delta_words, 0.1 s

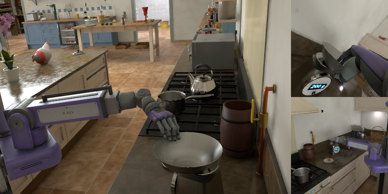R 70 528 973, 26 81 -52, 37 -59 -72, 26, tips 15 27 122, 21 69 123, 4 68 123, -12 68 120, -28 70 108. Camera 1661, -2 35 94, 100 7 0

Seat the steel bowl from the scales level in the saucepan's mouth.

R right 3 down 10 near 7 close 2t500501500i500498500m500500500r500499500l500499500
